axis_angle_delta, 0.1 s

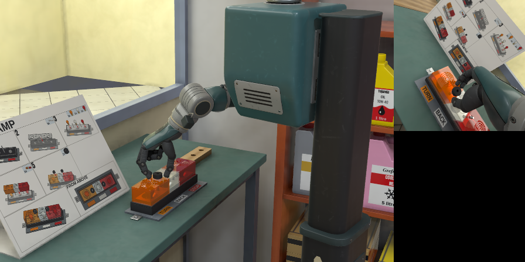R 420 -14 87, 0 -2 -100, 78 62 -1, 31, tips 15 25 124, 23 70 125, 6 71 125, -10 40 66, -21 39 59. Base. Camera -528 954 636, 61 -73 -30, -77 -64 0

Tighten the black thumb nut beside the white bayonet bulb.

position: -0.1 0.1 0.0; rotation: 0.03 0.03 1.00 24.2; gripper: 3.5; thumb: 0.0 -0.3 0.1; index: 0.0 0.2 0.1; middle: 0.0 0.1 0.1; ring: 0.0 0.0 0.1; little: 0.1 0.0 0.0
base: 0.0 0.0 0.0
